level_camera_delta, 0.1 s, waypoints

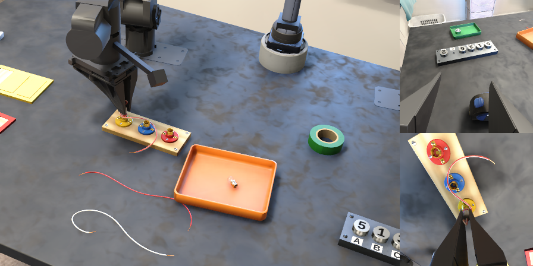R -91 659 815, -1 100 1, -58 0 -81, 10. L 470 600 686, -57 42 -71, -71 19 68, 75. Camera 705, 4 66 75, 100 -6 0

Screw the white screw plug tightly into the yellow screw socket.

R500500500500509499515 L500500500
